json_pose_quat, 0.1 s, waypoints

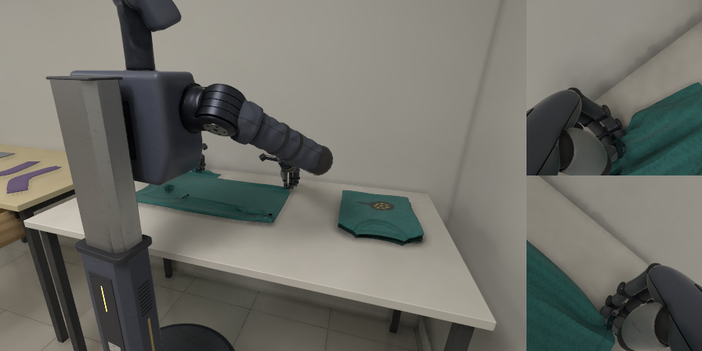R 641 -210 30, 9 1 -100, 99 11 9, 0, tips 16 48 121, 24 57 126, 3 53 125, -12 48 122, -28 50 110. L 682 299 16, 3 0 -100, -99 -11 -3, 0, tips 16 -45 122, 23 -58 126, 4 -53 124, -13 -51 122, -27 -53 109. Base. Camera -563 -610 539, 86 37 -34, 40 -92 1
{"right": {"position": [0.641, -0.210, 0.030], "rotation": [0.030, 0.668, 0.743, 0.031], "gripper": 0.000, "thumb": [0.016, 0.048, 0.121], "index": [0.024, 0.057, 0.126], "middle": [0.003, 0.053, 0.125], "ring": [-0.012, 0.048, 0.122], "little": [-0.028, 0.050, 0.110]}, "left": {"position": [0.682, 0.299, 0.016], "rotation": [0.010, -0.745, 0.667, -0.011], "gripper": 0.000, "thumb": [0.016, -0.045, 0.122], "index": [0.023, -0.058, 0.126], "middle": [0.004, -0.053, 0.124], "ring": [-0.013, -0.051, 0.122], "little": [-0.027, -0.053, 0.109]}, "base": [0.000, 0.000, 0.000]}

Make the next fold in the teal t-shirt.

{"right": {"position": [0.640, -0.207, 0.038], "rotation": [0.033, 0.668, 0.743, 0.037], "thumb": [0.020, 0.074, 0.106], "index": [0.019, 0.036, 0.117], "middle": [0.004, 0.043, 0.120], "little": [-0.028, 0.051, 0.110]}, "left": {"position": [0.678, 0.300, 0.030], "rotation": [0.009, -0.744, 0.668, -0.011], "gripper": 0.001, "thumb": [0.020, -0.072, 0.106], "index": [0.020, -0.036, 0.116], "middle": [0.005, -0.046, 0.121]}, "base": [0.000, 0.000, -0.001]}
